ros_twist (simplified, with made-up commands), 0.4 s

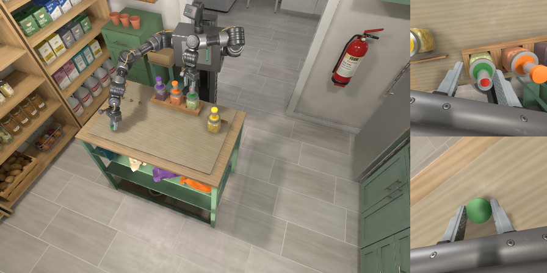R 748 -426 56, 33 -19 -92, -50 -86 0, 40. L 481 45 274, 12 -7 -99, -51 -86 0, 52. Base. Camera 1609 432 1341, -58 -15 -80, -24 97 -1

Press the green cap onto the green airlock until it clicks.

right_twist: {linear: {x: -0.125, y: 0.190, z: 0.091}, angular: {x: 0.00, y: 0.00, z: 0.00}}
right_gripper: {position: 0.036}
left_twist: {linear: {x: 0.116, y: 0.218, z: -0.010}, angular: {x: 0.09, y: 0.16, z: 0.00}}
left_gripper: {position: 0.052}
cmd_vel: {linear: {x: 0.000, y: 0.000}, angular: {z: 0.000}}
